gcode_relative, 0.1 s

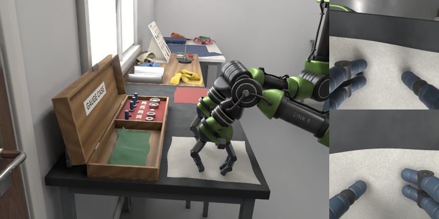R 449 -80 17, -2 -1 -100, -100 -1 2, 43, tips 0 -31 145, 12 29 146, -12 29 146. L 451 91 17, -1 0 -100, 100 0 -1, 43, tips 0 30 145, 12 -29 147, -12 -29 147. Base. Camera 556 800 464, 5 -93 -36, -100 -6 3

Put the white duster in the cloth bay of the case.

T1 G91 G1 X0.8 Y0.0 Z-0.9 A0.0 B0.0 C0.0 S43.0
T1 M100 (thumb) 0.0 0.6 1.0
T2 G91 G1 X0.0 Y0.0 Z0.0 A0.0 B0.0 C0.0 S43.1
